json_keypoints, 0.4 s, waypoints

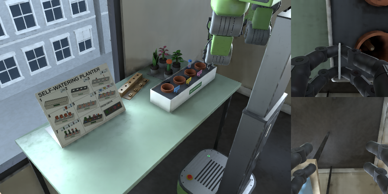R 249 -570 1057, -1 -1 -100, 100 0 -1, 77, tips 18 -46 147, 18 47 147, -18 47 147, -18 -47 147. L 328 -240 938, -3 1 -100, 100 -5 -3, 0, tips 19 6 145, 18 -7 145, -18 -5 146, -18 7 145. Base. Camera -309 1069 1744, 54 -58 -61, -73 -68 0
{"right": {"points": [249.8, -568.7, 1177.2, 200.4, -569.5, 1057.4, 297.8, -569.7, 1056.9], "thumb": [18.2, -46.4, 146.6], "index": [18.4, 47.1, 147.1], "middle": [-18.4, 46.7, 146.6], "ring": [-18.4, -46.6, 146.5]}, "left": {"points": [331.3, -241.2, 1058.4, 337.8, -240.8, 938.1, 317.9, -239.8, 938.7], "thumb": [18.7, 5.6, 145.1], "index": [18.4, -6.5, 145.5], "middle": [-18.4, -5.5, 145.7], "ring": [-18.4, 6.7, 145.4]}, "base": [0.0, 0.0, 0.000]}

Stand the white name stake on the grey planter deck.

{"right": {"points": [249.6, -568.5, 1177.8, 200.4, -569.2, 1058.1, 297.4, -569.4, 1057.5], "thumb": [18.0, -46.6, 146.6], "index": [18.4, 46.7, 147.1], "middle": [-18.4, 47.2, 146.5], "ring": [-18.4, -46.3, 146.5]}, "left": {"points": [331.2, -241.1, 1050.4, 338.0, -240.8, 930.2, 317.7, -239.8, 930.7], "thumb": [18.6, -20.5, 128.4], "index": [18.4, 30.6, 118.3], "middle": [-18.4, 32.3, 117.6], "ring": [-18.4, -30.9, 117.7]}, "base": [0.1, 0.0, 0.000]}
